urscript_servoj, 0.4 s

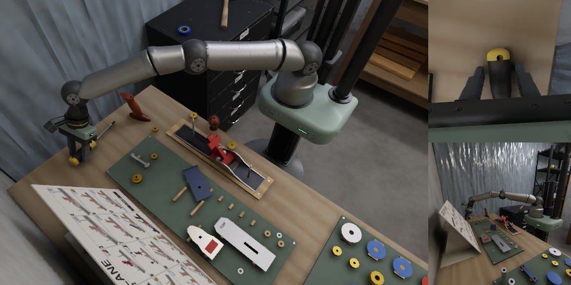R joints 38 74 7 32 13 59 -53, 723 -412 841, 40 8 -91, 20 -98 0, 46. Torso joints 482. Base. Camera 846 237 1639, -46 -34 -82, -62 78 3
servoj([0.6568, 1.2849, 0.1146, 0.5556, 0.2308, 1.0249, -0.9305])
rq_move(149)
set_torso([0.482])
set_base([0.000, 0.000, 0.0000])

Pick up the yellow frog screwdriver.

servoj([0.6545, 1.2970, 0.1139, 0.5445, 0.2306, 1.0224, -0.9292])
